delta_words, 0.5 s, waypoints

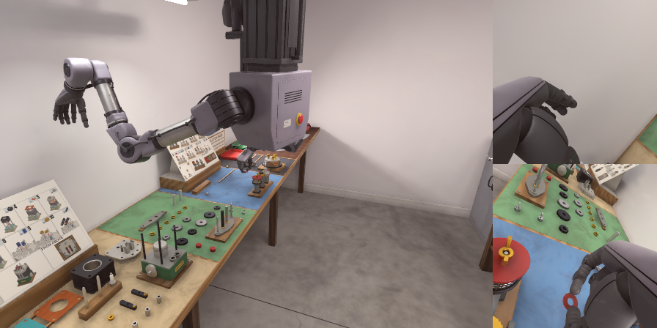R -5 682 1701, -1 100 0, -72 -1 -69, 6, tips 15 30 108, 22 59 110, 5 44 66, -12 41 60, -27 38 54. L -635 248 1120, 0 100 0, 80 0 -60, 96, tips 15 12 123, 26 -105 124, 5 -106 125, -16 -106 122, -40 -102 103. Base. Camera 1618, 0 35 94, 100 0 0

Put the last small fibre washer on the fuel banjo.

R right 107 up 13 away 71 ccw 4 close 6t501504499i500496498m500500500r500500500l500500500 L right 0 B500500500
